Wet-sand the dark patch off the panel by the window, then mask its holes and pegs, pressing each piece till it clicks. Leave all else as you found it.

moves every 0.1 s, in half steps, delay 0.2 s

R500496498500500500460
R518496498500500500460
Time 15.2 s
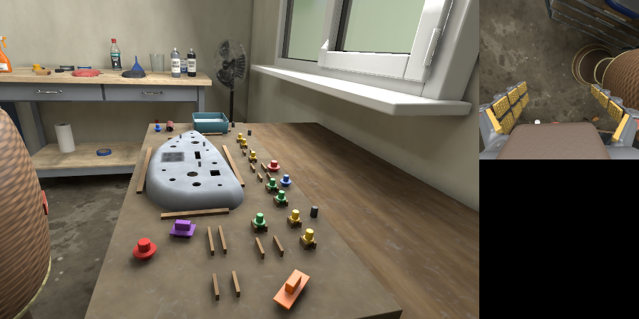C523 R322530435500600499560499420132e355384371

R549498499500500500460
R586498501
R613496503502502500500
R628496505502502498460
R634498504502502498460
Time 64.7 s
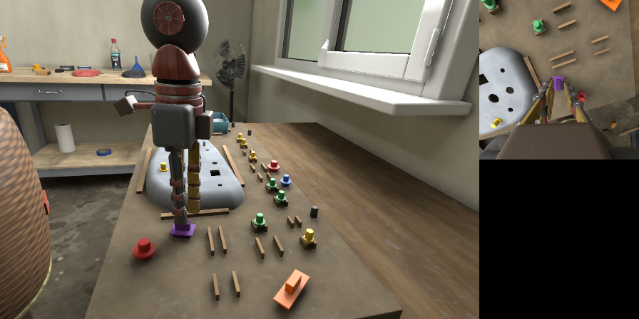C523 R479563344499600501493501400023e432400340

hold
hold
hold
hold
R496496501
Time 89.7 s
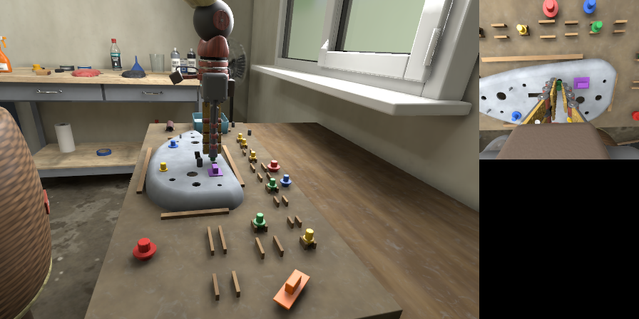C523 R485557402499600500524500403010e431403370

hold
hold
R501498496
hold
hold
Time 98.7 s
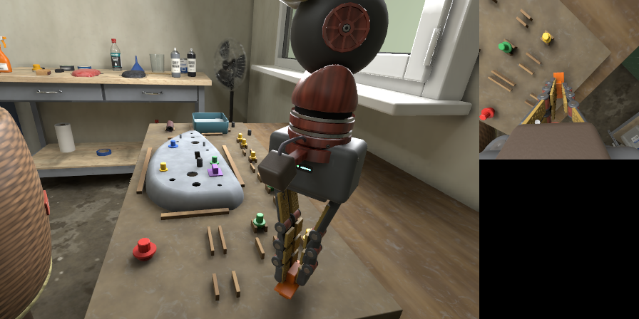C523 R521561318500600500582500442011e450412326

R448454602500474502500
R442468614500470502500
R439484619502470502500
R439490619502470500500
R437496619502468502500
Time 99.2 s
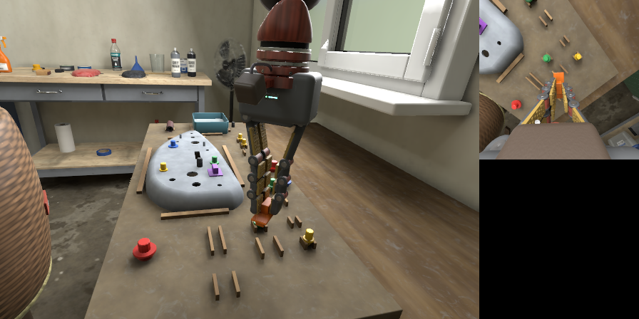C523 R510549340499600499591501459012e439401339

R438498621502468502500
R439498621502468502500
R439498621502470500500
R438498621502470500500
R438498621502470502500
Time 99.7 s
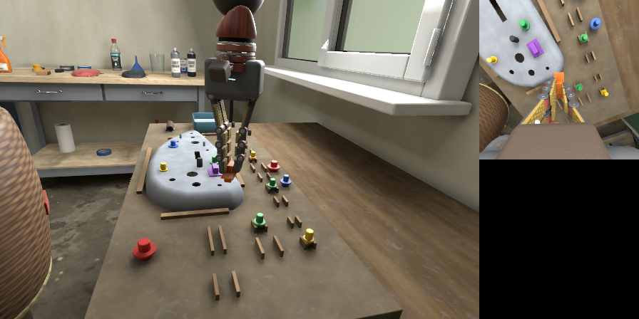C523 R495549370499600499599501485011e431397354

R438502621502468502500
R441508618502468502500
R444518611502470502500
R449526600502474502500
R463536570502482502500
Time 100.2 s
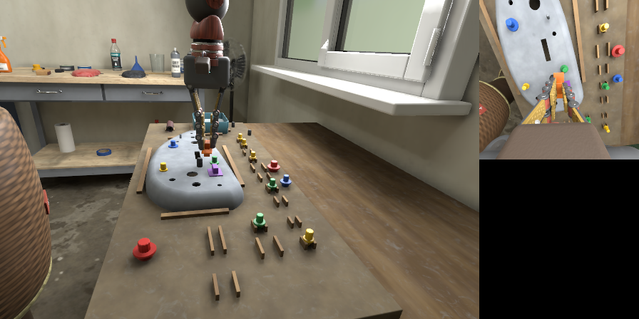C523 R480550400499600499599501512011e424398368

R479538542502490502500
R493524516
R498508502502498500500
hold
hold
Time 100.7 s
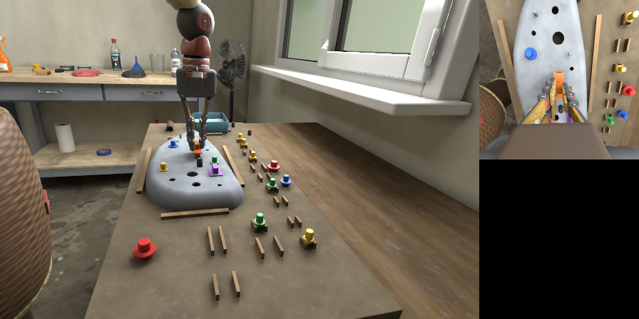C523 R473557414499600499597502523011e425403376

hold
hold
hold
R501498496
hold
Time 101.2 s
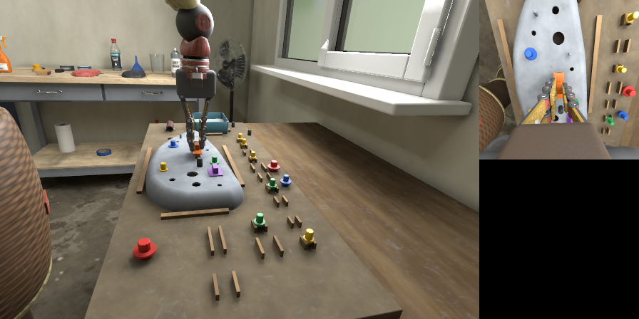C523 R473558414499600500597501523011e425403376

hold
hold
hold
hold
hold
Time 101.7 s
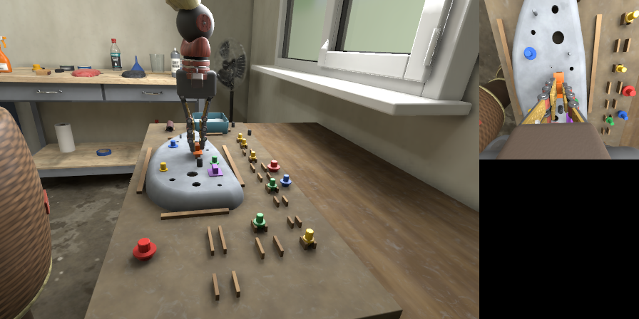C523 R473558413499600500597501523011e425403376

hold
hold
R499496496
hold
hold
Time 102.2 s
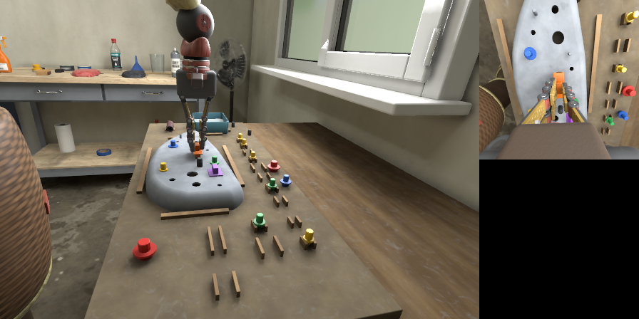C523 R473558413499600500597501523011e425403376

hold
hold
hold
hold
R498498500
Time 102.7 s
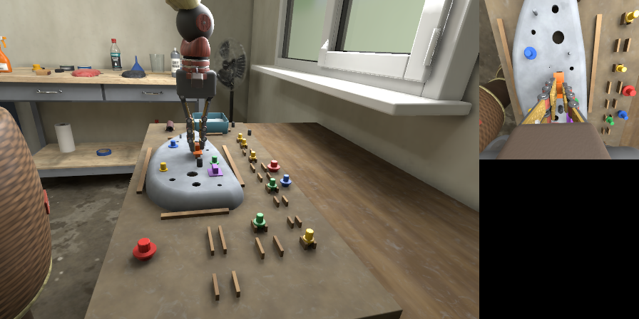C523 R473558413499600500597501523011e425403376

R499502504
R499506504
R500508500
R502508498
R501510496
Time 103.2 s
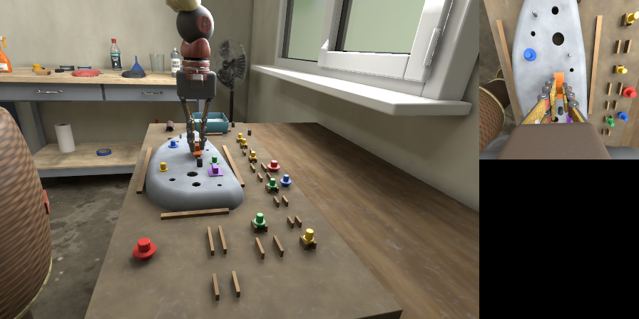C523 R473559414499600499597501523011e426404377

R497514495
R495520495
R492522494
R490530492
R490538490
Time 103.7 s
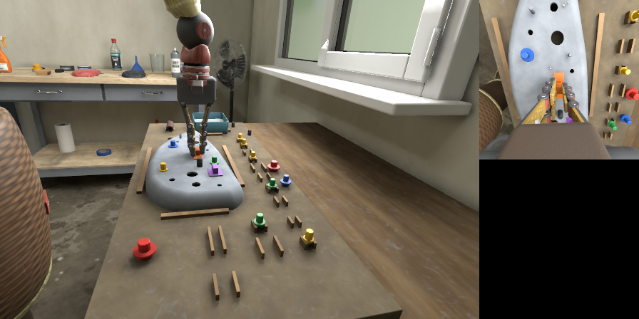C523 R473561414499600500597501523010e427405378

R488544491
R487546489
hold
hold
R492524492
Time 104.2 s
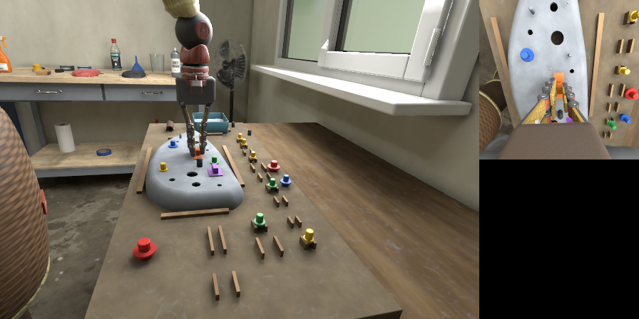C523 R473561414500600500597500523010e428406378

R495506495498500502512
R497498497
R497496497500500502500
R497494497
hold
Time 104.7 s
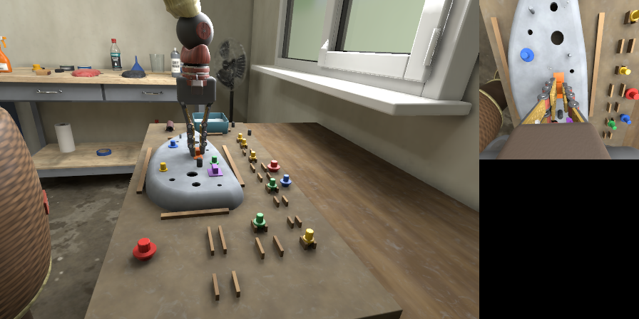C523 R473561414499600499597501523011e427405378

hold
hold
hold
hold
hold
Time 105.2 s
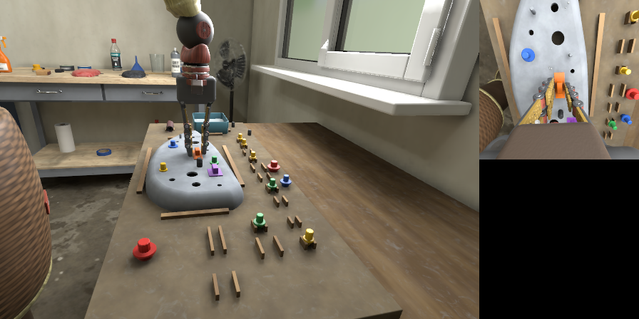C523 R473561414499600500597501523023e427405377

R500482498
R503470497500502500500
R517466492500514500500
R533476484500528500500
R556486477500544500500
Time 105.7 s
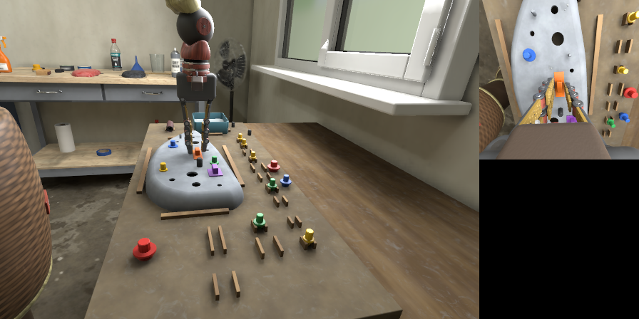C523 R474557414499600500598501522023e426403376

R574494473500556500500
R581498469500564500500
R583498469500566500500
R583496469500566498500
R583496469500566498500
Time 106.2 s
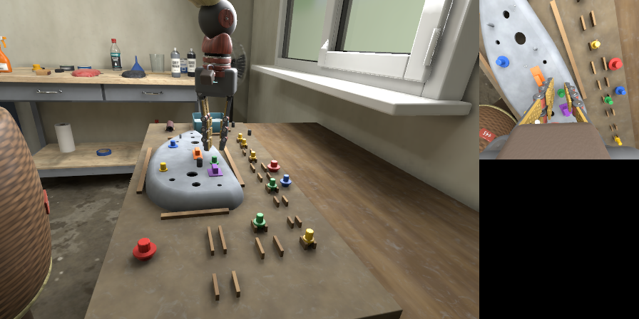C523 R490555408498600500598502478023e434406372

R583496469500566498500
R585498468500566498500
R583502469500568500500
R584504471500566498500
R580510471500564498500
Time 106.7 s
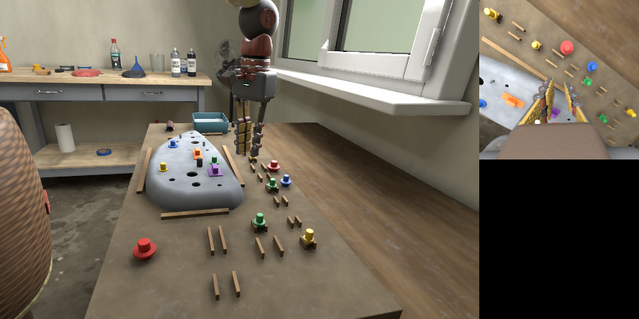C523 R512556401498600500569501428023e446413368

R572516473500558498500
R553522480500544498500
R534524486500528498500
R515516494500514498500
hold
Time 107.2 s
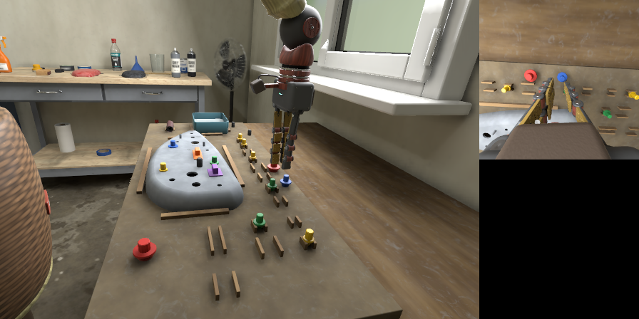C523 R530560395498600500527501404023e456423366

hold
hold
hold
hold
hold
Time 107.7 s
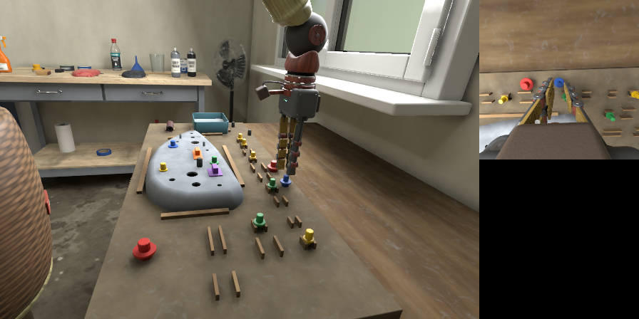C523 R531562394499600500523500403023e457423366

hold
R496496501
hold
R496496501
hold
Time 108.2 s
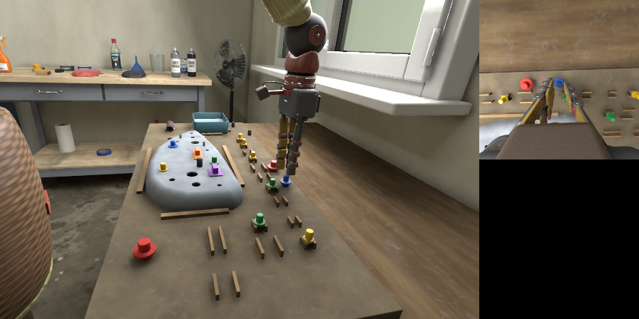C523 R531562395499600500524500403023e456423366

hold
R496508499
R496518499
R496526499
R500520500502500500477
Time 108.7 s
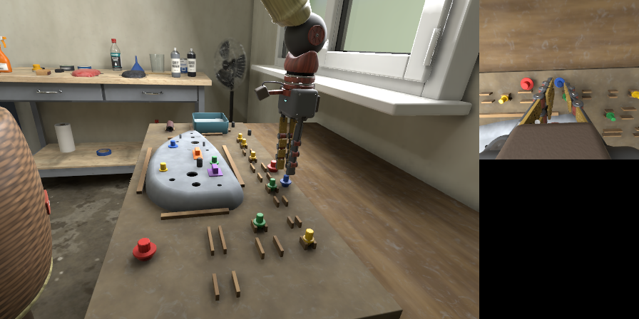C523 R530563395499600500524500403023e457425367

R498514498
R498508498
hold
hold
hold
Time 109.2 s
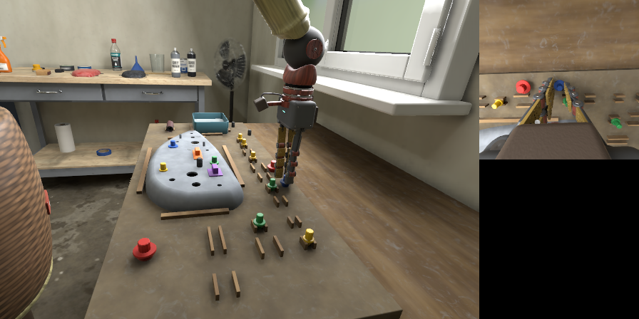C523 R530568394499600501524501403020e458427367

hold
hold
hold
R498482498
R496466499
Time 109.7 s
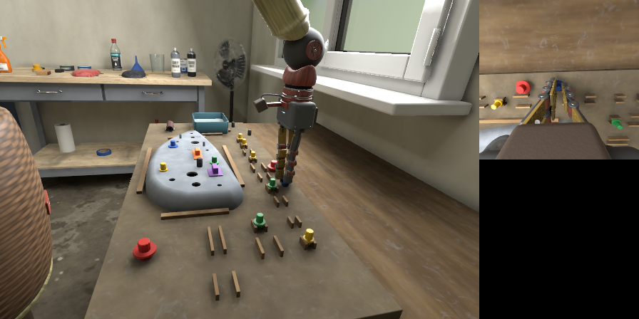C523 R530568395499600501524501403010e458427367

R485452495
R469448489
R439454475
R412464465
R389478456
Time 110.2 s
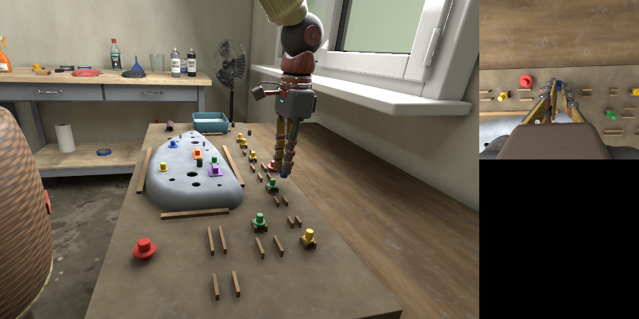C523 R527559393499600501524501403010e452417364

R384484453
R380494452
R383498453
R389502456
R400502459
